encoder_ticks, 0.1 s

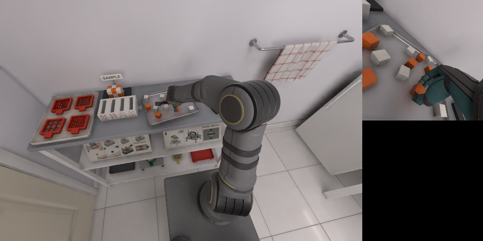R joints 17 20 36 115 -66 31 83, 512 81 26, -1 0 -100, 96 -26 -1, 24, tips 13 21 105, 18 58 105, 3 57 105. Torso joints 533. Base. Camera 12 146 596, 58 -11 -81, -18 -98 0
2244,2272,2460,3359,1295,2404,2991,24,13,21,105,18,58,105,3,57,105,533,0,0,2048

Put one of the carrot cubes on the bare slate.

2244,2272,2460,3359,1295,2404,2991,16,13,26,105,18,53,105,3,52,105,533,0,0,2048
